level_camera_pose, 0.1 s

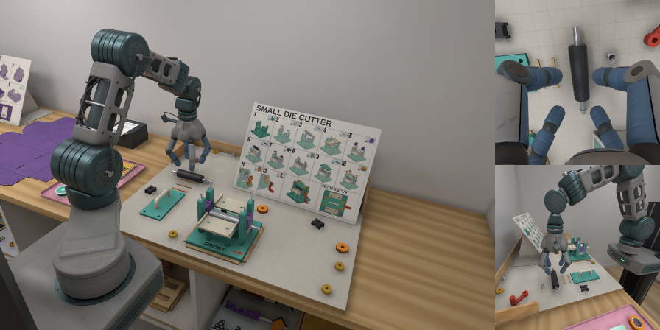R -171 613 1012, 0 100 -1, 95 0 30, 58, tips 0 -39 157, 38 0 157, 0 39 157, -38 0 157. Base. Camera 711, 2 52 85, 100 -5 0
R457653503500600499595500530058t500500500i500500500m500500500r500500500 B500500500

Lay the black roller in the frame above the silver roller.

R457658504500600500593500538058
